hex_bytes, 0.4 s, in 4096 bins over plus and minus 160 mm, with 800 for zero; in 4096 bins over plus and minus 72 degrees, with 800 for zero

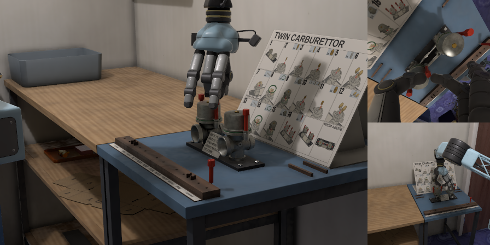R 69 295 1429, -5 99 -11, -39 -13 -91, 8, tips 0 -17 159, 30 99 175, 0 14 161, -30 97 176. Base. Camera 1232, -1 24 97, 100 3 0

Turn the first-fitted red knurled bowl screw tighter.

7A97D677C81085D533E508007CC7F38008CB7898008317F48008FF759800800800
